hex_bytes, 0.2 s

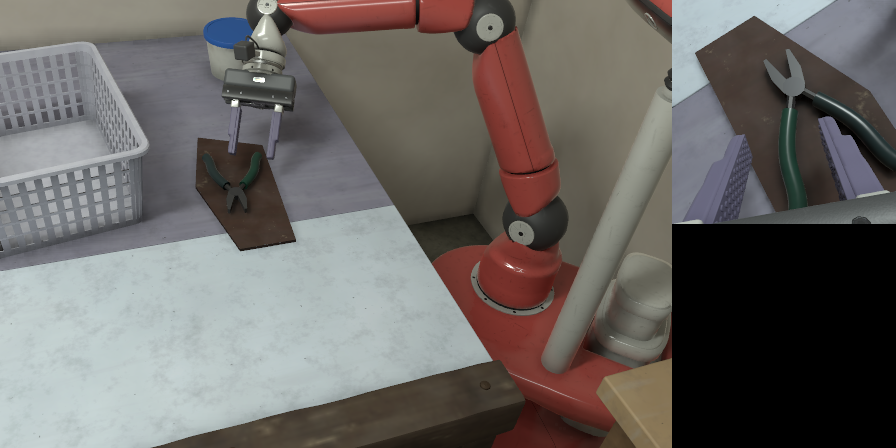R -81 645 915, -6 70 -71, -100 0 9, 50. Camera 699, 5 65 76, 100 -8 0

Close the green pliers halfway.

8258707AB89D7F87663F0
